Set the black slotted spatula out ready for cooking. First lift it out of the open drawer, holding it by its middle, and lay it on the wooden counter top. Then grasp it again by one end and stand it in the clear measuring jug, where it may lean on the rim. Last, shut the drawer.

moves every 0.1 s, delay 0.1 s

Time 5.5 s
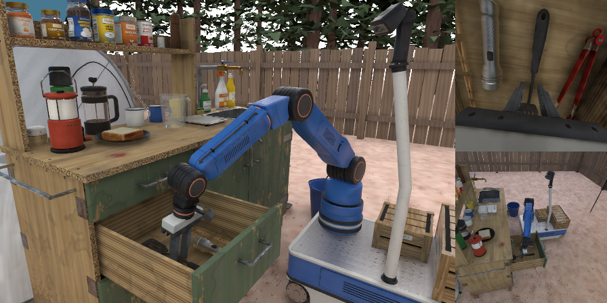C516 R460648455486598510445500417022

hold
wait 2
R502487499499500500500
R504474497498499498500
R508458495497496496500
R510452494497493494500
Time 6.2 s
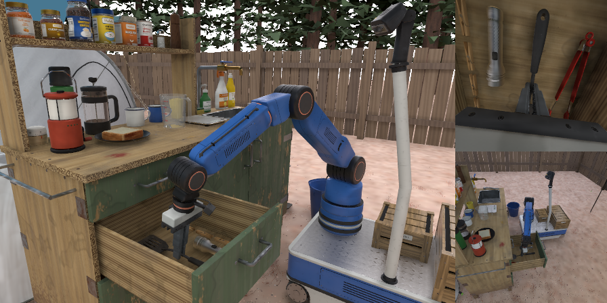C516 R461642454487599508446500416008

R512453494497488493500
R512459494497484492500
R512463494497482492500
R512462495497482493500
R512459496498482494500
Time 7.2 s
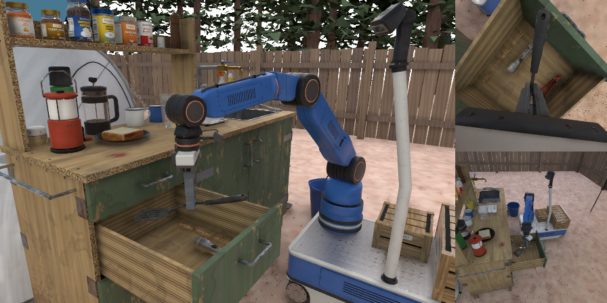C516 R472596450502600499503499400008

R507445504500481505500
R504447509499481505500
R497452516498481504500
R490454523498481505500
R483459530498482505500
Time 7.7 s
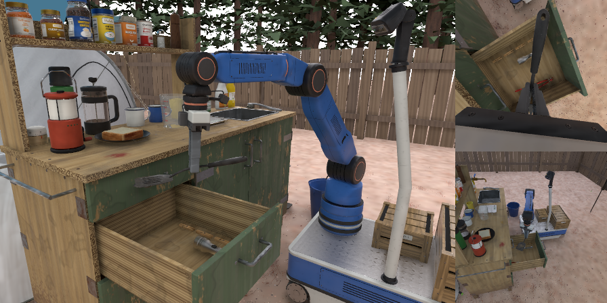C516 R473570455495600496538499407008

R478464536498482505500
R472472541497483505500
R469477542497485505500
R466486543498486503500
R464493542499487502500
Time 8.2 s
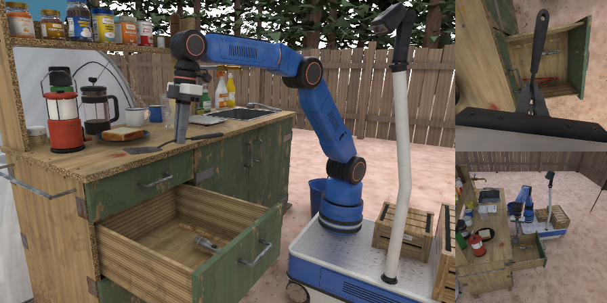C516 R459555474488599489564499423008

R462501541500489502500
R464505538500491501500
R470506531500493501500
R478505522500495500500
R489500511501497501500
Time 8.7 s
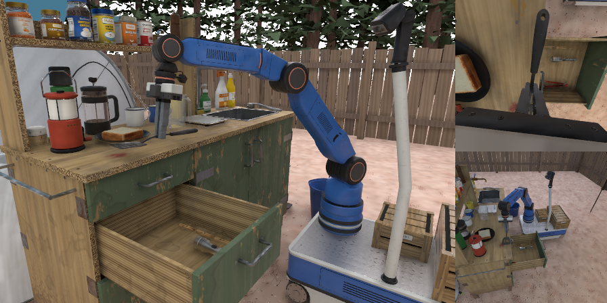C516 R440558493489598486577499436008

hold
hold
hold
R497504499
R494511497
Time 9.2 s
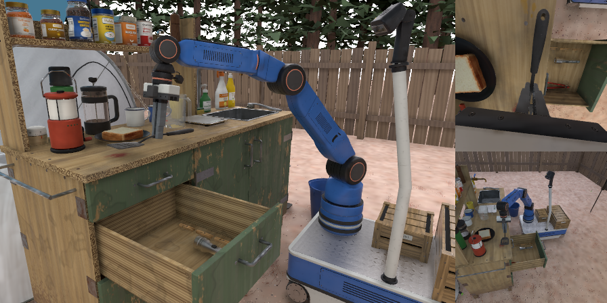C516 R439558494489598486578500437008

R492515496
R494512497
R497509499
R500506500499500500534
hold
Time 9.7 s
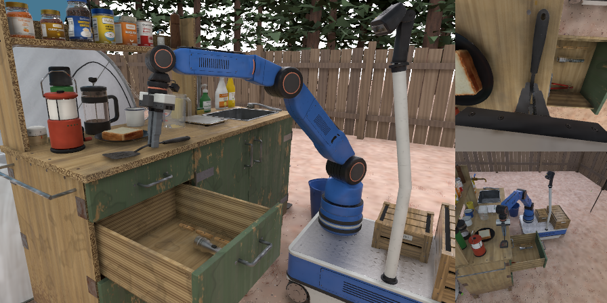C516 R435566493489598486578500437008

hold
hold
R501499500
hold
hold
hold
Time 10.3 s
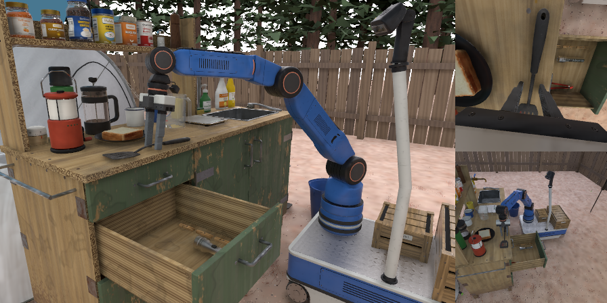C516 R435566493489598486578500437042

R505489504
R509479509501500501503
R517471519500500502500
R523473526498500502506
R530477534495500504500
R533486537494500505504
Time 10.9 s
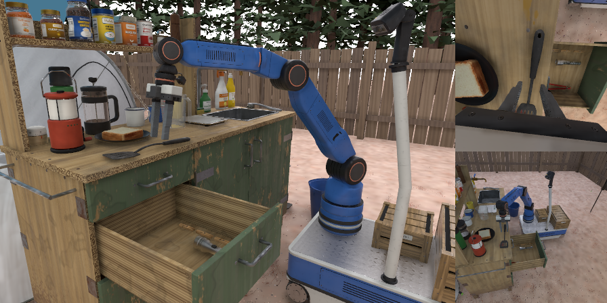C516 R441557500487598485578501437048

R534490539494500505500
R532493537495500504500
R526494530496500503500
R520495522497500503500
R511497512
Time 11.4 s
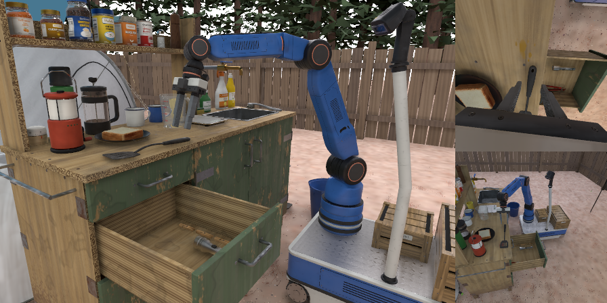C516 R456553518479595475578500437052

hold
hold
hold
R499507498500500500497
R497517495500500500494
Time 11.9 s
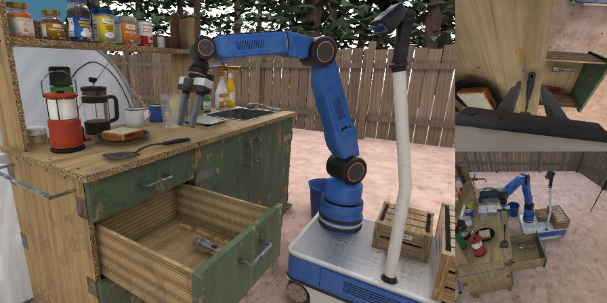C516 R459553521478594474578501437052

R495524493
R495522493499500499500
R496518495
R498512497500500500500
R500504498
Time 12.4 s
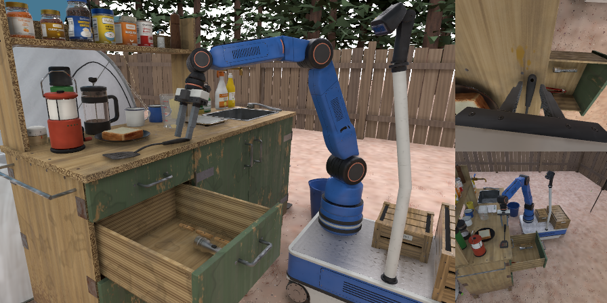C516 R456564518479594473578499437046

hold
R501498500
R501498500500500500460
R501498500500500500460
R501497500500500500460
R501497501500500500468
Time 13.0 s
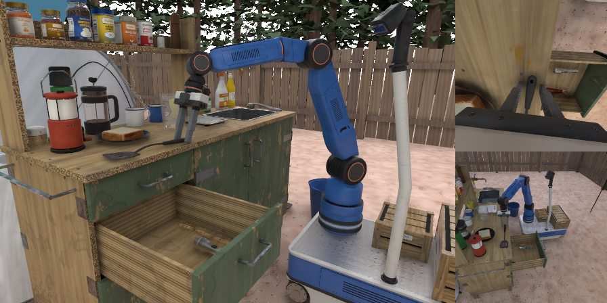C516 R456566518479594474578500437024

hold
hold
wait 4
R502486501
R502473502
R503458506501498501500
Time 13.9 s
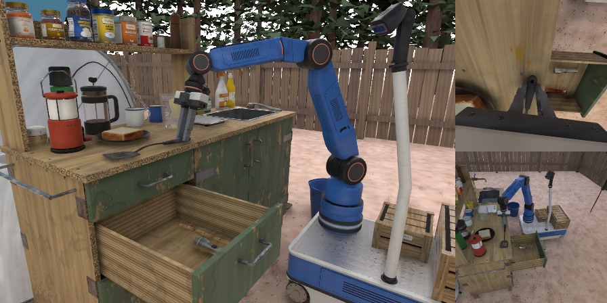C516 R456564518479594474578500437024

R504449509504497502500
R506446514509494502500
R507449516513491502500
R507454519514489503500
R507455519515488503500
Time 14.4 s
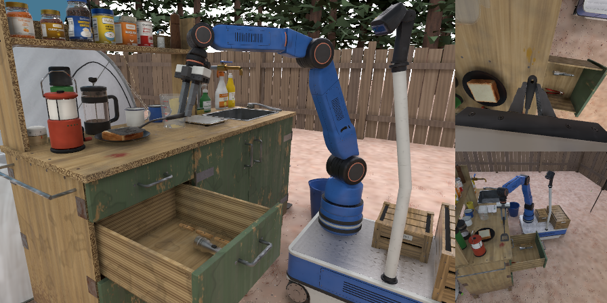C516 R458541523479596483583508445024

R508456519516488503500
R507457518516488503500
R507457519516489503500
R506457519516489503500
R506457518516488503500
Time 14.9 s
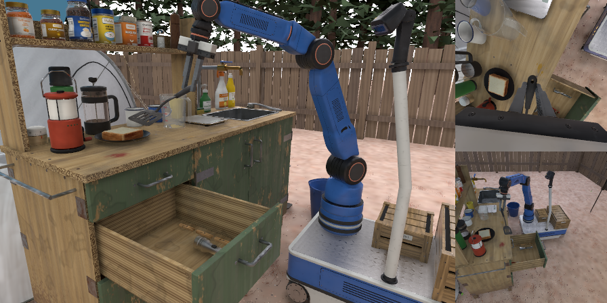C516 R461519534475597505591525468024

R506457518516488503500
R506456518516489503500
R506456518516489503500
R506455518516488503500
R506455519516488503500
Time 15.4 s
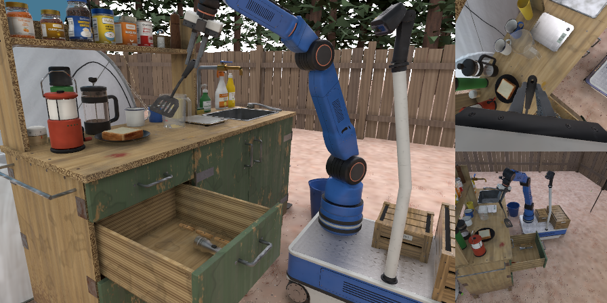C516 R463497543467591526594535497024

R507455518516489503500
R506456517515489503500
R505462514512491503500
R504472510509494502500
R503484505505497501500
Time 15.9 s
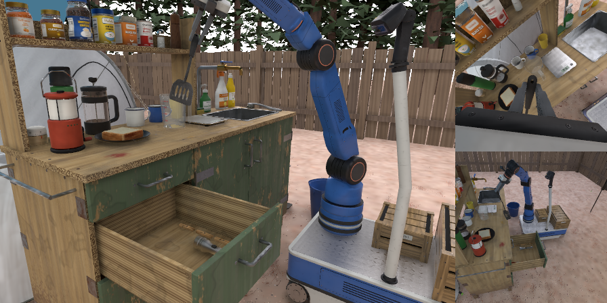C516 R466476552456580541590537525024

hold
hold
hold
hold
R498494506503497501500
R493490512506495502500
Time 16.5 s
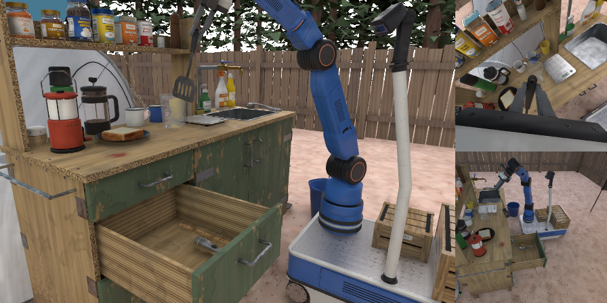C516 R466473553454577544588536530024

R489486519510492502500
R485483523513490502500
R483481526514489503500
R483480526515489504500
R483479526515488504500
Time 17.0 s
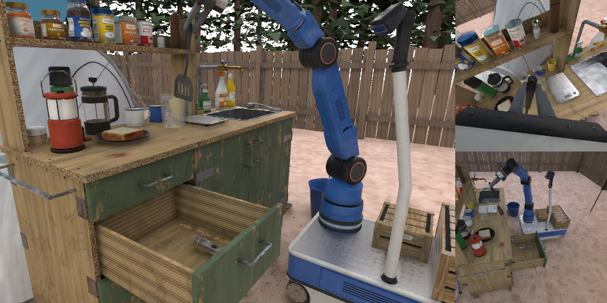C516 R458466564444565551581531550024

R483480526515488503500
R483480526515488503500
R483480524516488503500
R483479525516488503500
R483480525515488503500
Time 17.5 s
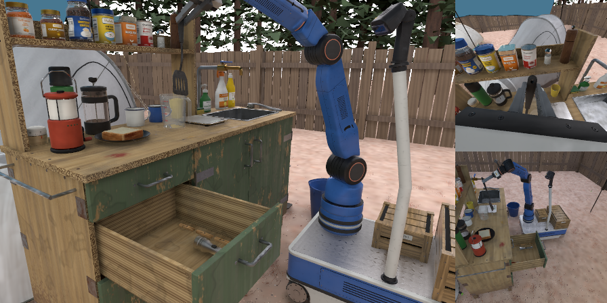C516 R448457577430547553566517573024

R484482523514489504500
R486486521514490504500
R492497515511492504500
R497510509509494504500
R504524502506497504500
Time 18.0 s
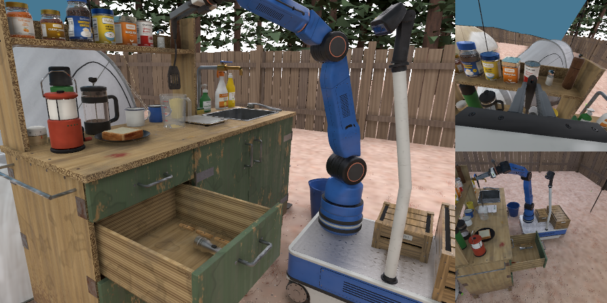C516 R440452587418530549552502585024

R508534497504499504500
R510539494503500505500
R511540494503500505500
R512539494503500505500
R513537493503500505500
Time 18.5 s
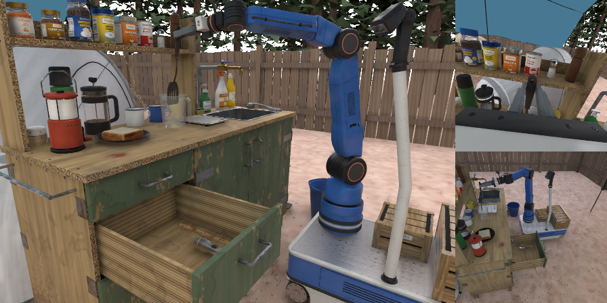C516 R444473586415517550551500586024

R514534492504500506500
R515532491505500507500
R516530490505500508500
R516528490504500508500
R513523492504500507500
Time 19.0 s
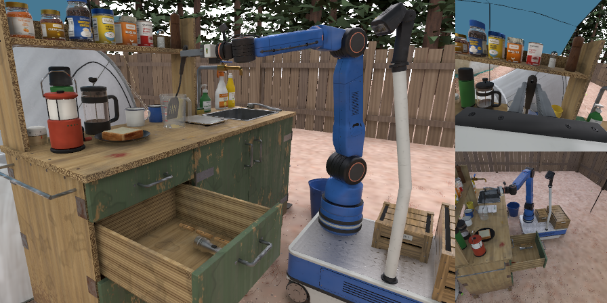C516 R451489582414503550550500586024

R510518494504500506500
R509514495503500504500
R507511496502500503500
R505505498501500502500
hold
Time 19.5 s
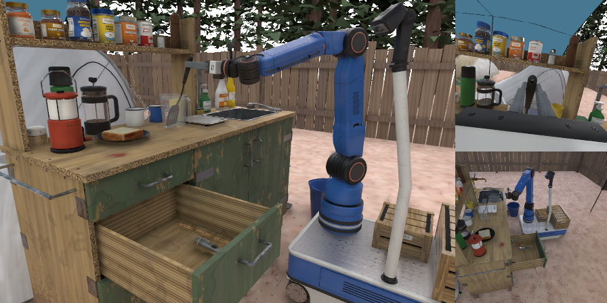C516 R455499579414493550550500586024

hold
R501498500
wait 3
R501499500
hold
hold
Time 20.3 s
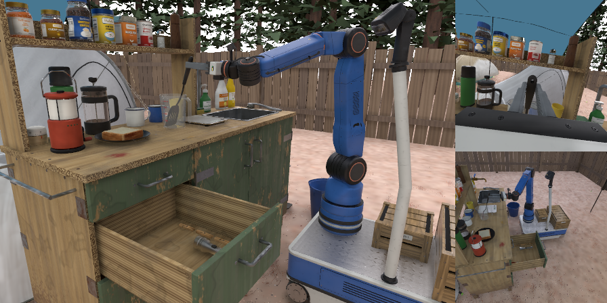C516 R456499579414492550550500586024

hold
R501499500500500500534
hold
hold
hold
hold
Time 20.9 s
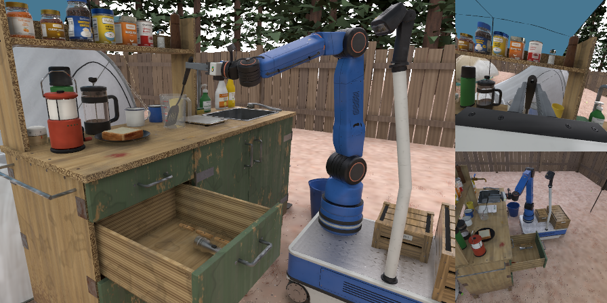C516 R456499579414492550550500586024

hold
hold
hold
hold
hold
R510498494
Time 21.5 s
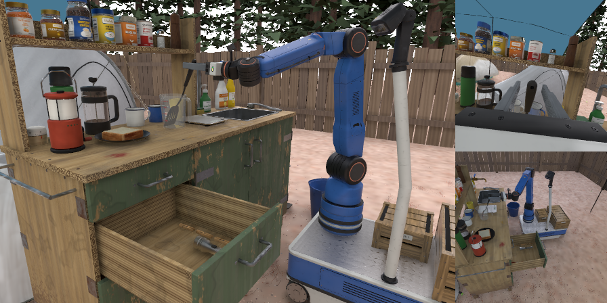C516 R456499579414492550550500586058

R521500487
R533501479
R539504473499501499497
R538509465498501497500
R532515459497500495500
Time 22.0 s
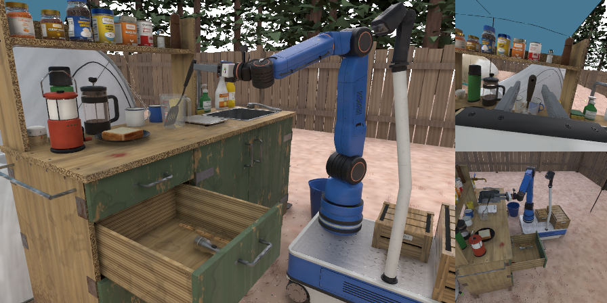C516 R469501570414493551551500586058

R524520454496500494493
R518523452495501493489
R514526450495501492500
R514526450495500491496
R514526451494500491500
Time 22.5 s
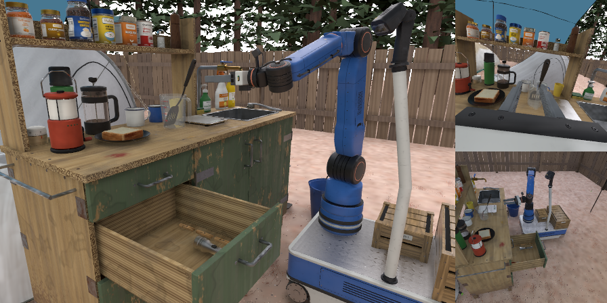C516 R480513546415508551552500586043

R515526452494501491495
R515526451494501491500
R515526451495500492496
R515527452495500492500
R515527453494500492496
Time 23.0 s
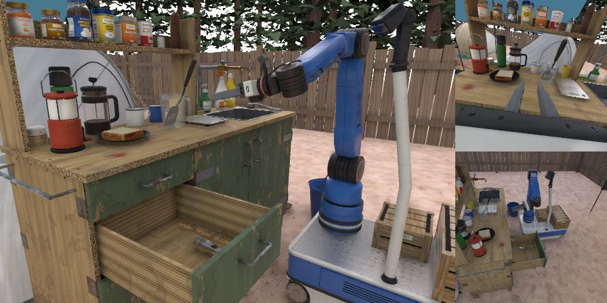C516 R488528520417525550552500585034

R516527453494500491500
R517527453494500491496
R516527452495501491500
R516528453495501492496
R517528453494500492500
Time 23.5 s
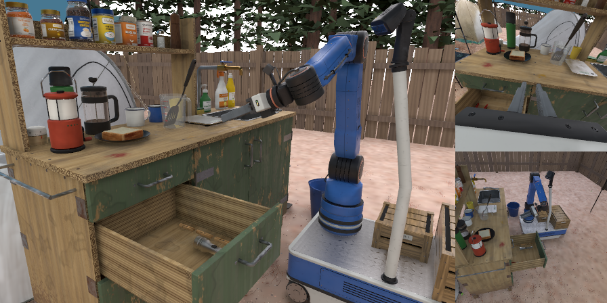C516 R497543495424543548553500585022

R517527454494500492496
R517528454494500491500
R518529453494500491496
R518529454494500491500
R518529454494500492496
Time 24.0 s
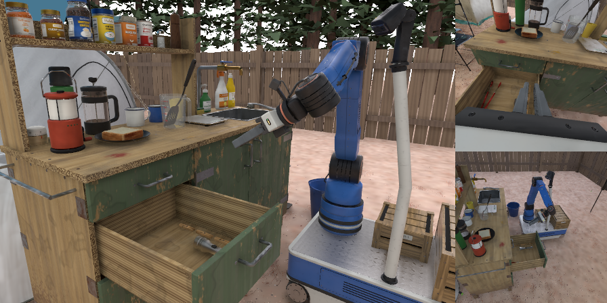C516 R506559471431558543554500584014

R518529454495501492500
R519529454495501492500
R518531455494500491500
R517532457494500492496
R515535458495500493500
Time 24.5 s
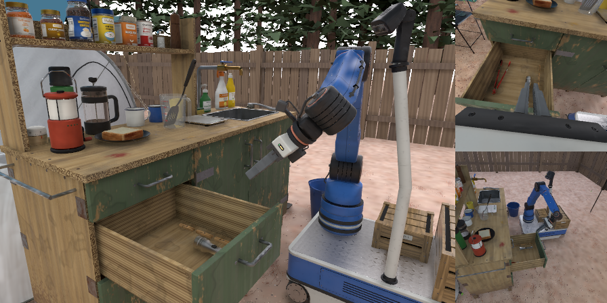C516 R515575447442572538555500584003

R513538460496500494495
R509541465496500494500
R507544468496500495500
R504546473497500497500
R502545477498500498500
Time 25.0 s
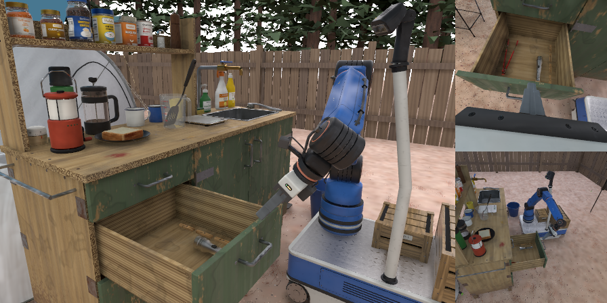C516 R520600427450580534555500583000

R500538485
R499528490
R500513496
hold
R501497500
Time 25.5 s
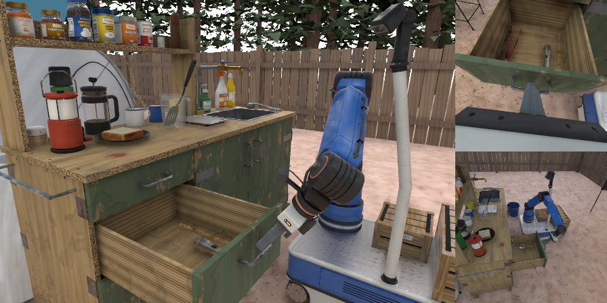C516 R520613422451581533555499583000

hold
R500498501
R495499505
R489499510
R484499514
R481498516
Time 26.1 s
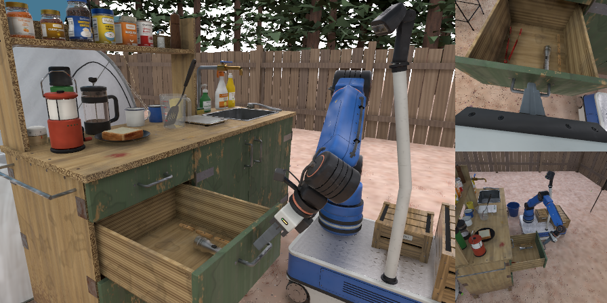C516 R518613424451581533555500583000

R474498519500499502500
R465499525502500504500
R456499531503500505500
R451499535504500505500
R447499537504500505500
